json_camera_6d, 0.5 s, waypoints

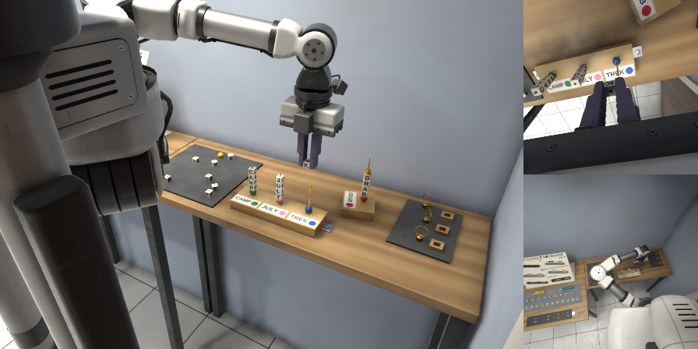R 93 -28 766, 0 86 52, 86 26 -44, 13. Base. Camera 1323, -1 -85 -52
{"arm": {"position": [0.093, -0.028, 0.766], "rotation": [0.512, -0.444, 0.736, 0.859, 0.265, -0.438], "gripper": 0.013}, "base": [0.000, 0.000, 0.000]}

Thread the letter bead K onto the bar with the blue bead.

{"arm": {"position": [0.099, 0.007, 0.777], "rotation": [0.508, -0.447, 0.736, 0.861, 0.258, -0.438], "gripper": 0.000}, "base": [0.000, 0.000, 0.000]}
